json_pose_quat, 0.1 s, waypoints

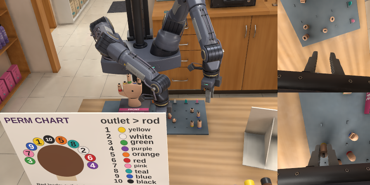R 575 93 832, 0 0 -100, -99 11 0, 16. L 543 310 943, 0 0 -100, -87 49 0, 29. Camera 1580 64 1737, -81 -5 -58, 0 100 -9
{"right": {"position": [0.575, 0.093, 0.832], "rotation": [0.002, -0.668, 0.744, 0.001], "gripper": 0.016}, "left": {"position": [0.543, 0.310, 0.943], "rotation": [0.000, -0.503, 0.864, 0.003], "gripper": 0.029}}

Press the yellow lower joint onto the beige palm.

{"right": {"position": [0.575, 0.093, 0.834], "rotation": [-0.001, -0.668, 0.744, -0.001], "gripper": 0.000}, "left": {"position": [0.543, 0.310, 0.942]}}
